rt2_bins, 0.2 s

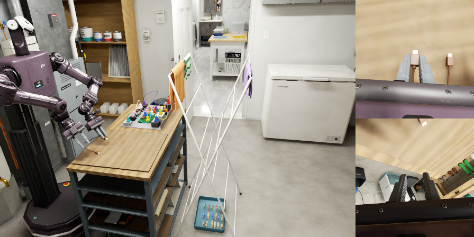R 479 -185 121, 63 -9 -77, 56 74 37, 29. L 495 -15 79, 58 -16 -80, -27 -96 0, 15. Base. Camera 1297 -1257 848, -22 87 -43, 97 23 -4

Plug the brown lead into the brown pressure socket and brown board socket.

0 120 146 123 105 128 154 188 133 135 130 123 125 89 255 128 128 128
